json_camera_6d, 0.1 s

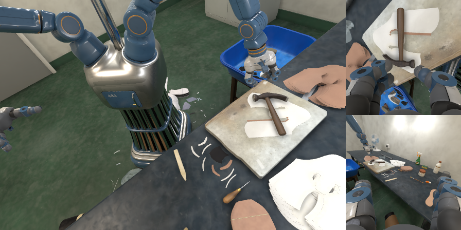R -486 35 580, 96 20 -18, -27 76 -59, 115, tips 0 -72 116, 15 70 117, -15 70 117. L 356 -145 729, 43 69 58, -90 31 30, 37, tips 0 31 116, 16 -29 117, -15 -29 118. Camera 731, -20 -59 -78
{"right": {"position": [-0.486, 0.035, 0.580], "rotation": [-0.022, -0.620, -0.785, -0.266, 0.760, -0.593], "gripper": 0.115, "thumb": [0.000, -0.072, 0.116], "index": [0.015, 0.070, 0.117], "middle": [-0.015, 0.070, 0.117]}, "left": {"position": [0.356, -0.145, 0.729], "rotation": [-0.026, 0.650, -0.759, -0.902, 0.312, 0.299], "gripper": 0.037, "thumb": [0.000, 0.031, 0.116], "index": [0.016, -0.029, 0.117], "middle": [-0.015, -0.029, 0.118]}}

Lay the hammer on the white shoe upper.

{"right": {"position": [-0.486, 0.035, 0.580], "rotation": [-0.021, -0.620, -0.785, -0.266, 0.760, -0.593], "gripper": 0.115, "thumb": [0.000, -0.072, 0.116], "index": [0.015, 0.070, 0.117], "middle": [-0.015, 0.070, 0.117]}, "left": {"position": [0.324, -0.170, 0.712], "rotation": [-0.063, 0.618, -0.784, -0.845, 0.385, 0.372], "gripper": 0.038, "thumb": [0.000, 0.031, 0.116], "index": [0.015, -0.030, 0.117], "middle": [-0.015, -0.030, 0.118]}}
